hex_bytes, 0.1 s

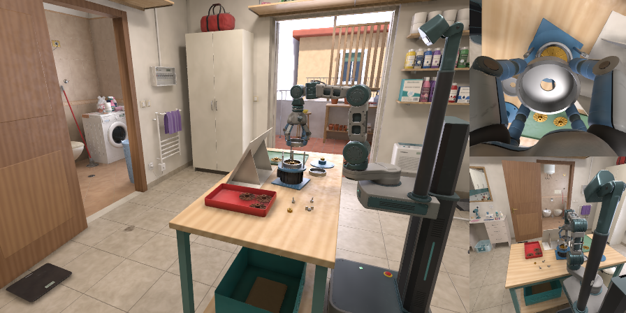R 332 342 1394, 1 100 0, -65 1 76, 95, tips 0 -56 157, 58 0 157, 0 58 157, -57 0 157. Base. Camera 585, 0 29 96, 100 1 0

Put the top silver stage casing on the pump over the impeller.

83E8078448008008007FA800800800800800800800800800800800800800800800
